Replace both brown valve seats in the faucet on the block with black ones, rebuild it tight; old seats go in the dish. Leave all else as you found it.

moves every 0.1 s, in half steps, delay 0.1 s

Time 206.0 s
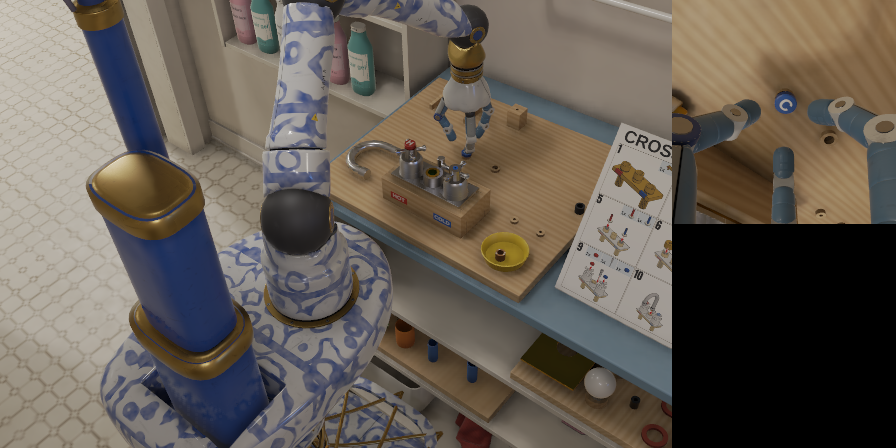C545 R538743548501600501588500453041t500471647i525514647m475514647e474642515

R481428418504498501500
R477428403506498500500
R477432397507500501500
R475438393506498503500
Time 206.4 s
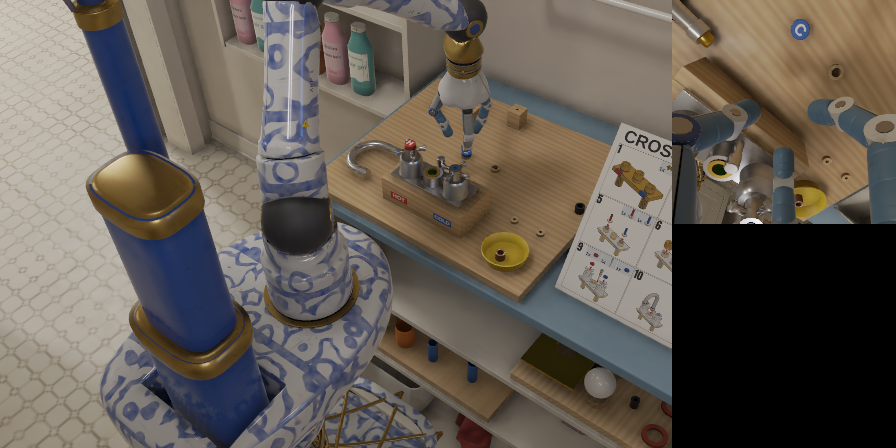C545 R533728528501600507588503453041t500471647i525514647m475514647e469626492

R475446393504498501500
R477468403504498501500
R481492421503500503500
R489522454
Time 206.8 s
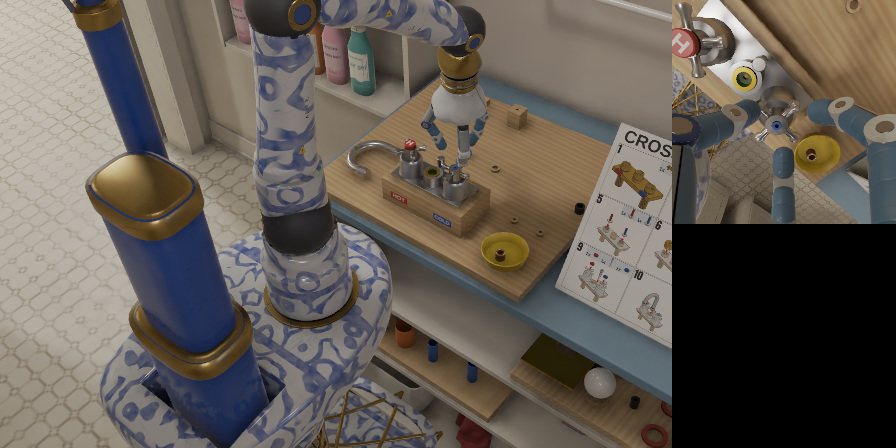C545 R528721508500599513589506455041t500471647i525514647m475514647e470619460

R494546480499500501500
R499550496e489504572
R501538499e490506565
R501518499e495504534
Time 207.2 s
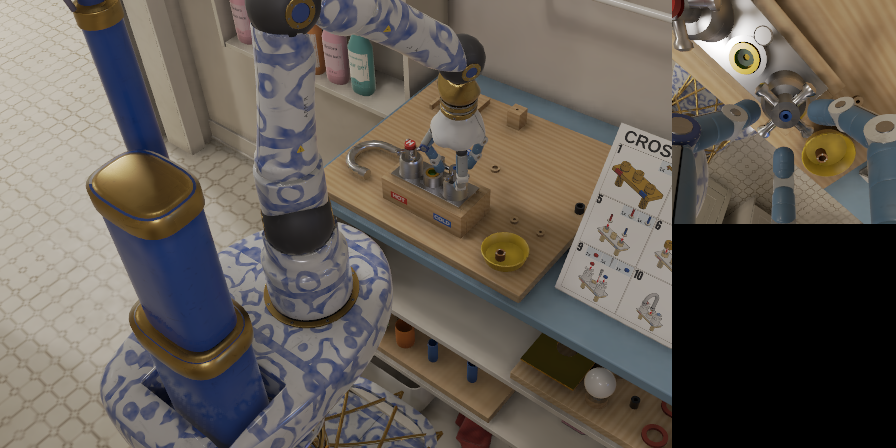C545 R528730505499599512589506455041t500471647i525514647m475514647e469619470

R501506499
hold
hold
Rt500504500i497498500m503499500
Rt500506500i495497500m505497500
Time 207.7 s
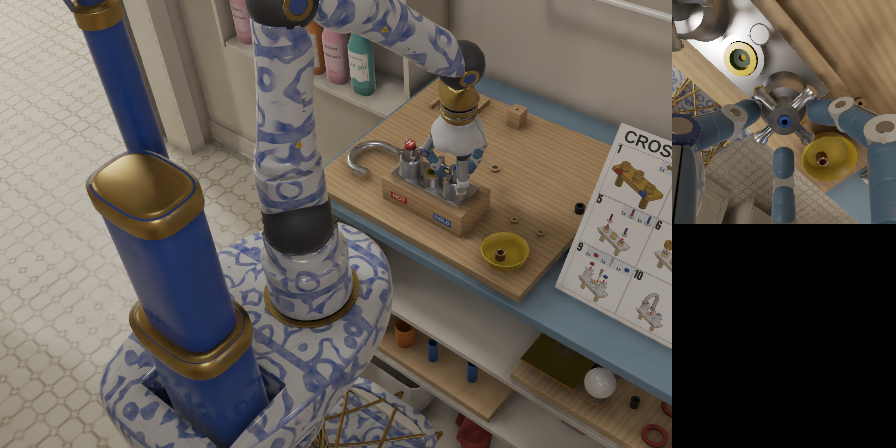C545 R528731505499599512589506455041t500472647i525514647m475514647e469620472

Rt500506500
Rt500506500i495497500m505497500
Rt500506500i495497500m505497500
Rt500506500i495497500m505497500
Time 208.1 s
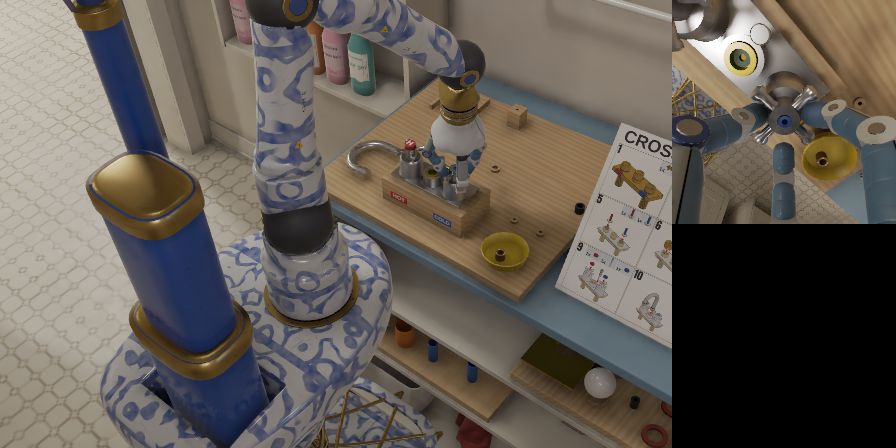C545 R528731505499599512589506455028t500479647i519511647m481511647e469620472

Rt500501500i499500500m505497500
Rt500500499m505497499
Rm505497499
Ri500499499m505497500
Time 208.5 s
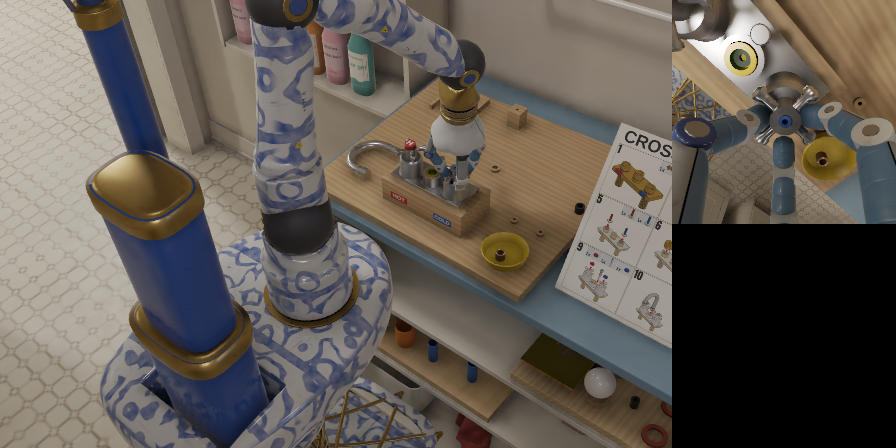C545 R528731505499599512589506455022t500480647i518511647m487508647e469620472

Rm504498500
Rm504498500
Rm505497500
hold
